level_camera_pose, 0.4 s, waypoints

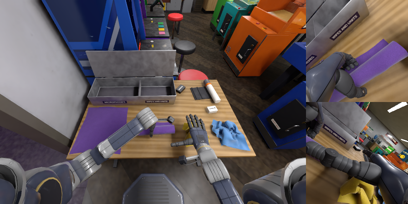R 195 605 247, -1 91 41, -1 -41 91, 96, tips 123 7 36, 26 141 100, 4 150 106, -18 145 97, -39 123 85. L -10 631 292, 0 97 -24, 1 -24 -97, 66, tips 15 -6 125, 21 -87 125, 4 -87 125, -12 -88 122, -28 -90 109. Base. Head 0 52. Camera 659, 0 79 61, 100 0 0
R549651312499591541499459591096t500500500i500500500m500500500r500500500l500500500 L498658323500597476501476403066t500500500i500500500m500500500r500500500l500500500 B500500500 E500500

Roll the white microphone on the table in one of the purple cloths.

Ri500501499 L496644325500599485497485401066r500500499
